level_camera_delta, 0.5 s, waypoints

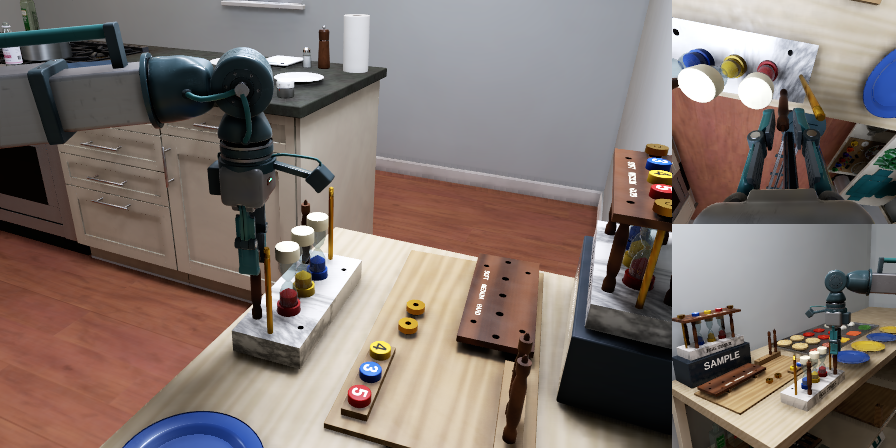R -104 357 643, 0 100 0, -17 0 -99, 23. Base. Camera 488, 1 43 90, 100 -1 0

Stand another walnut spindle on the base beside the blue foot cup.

R500470500
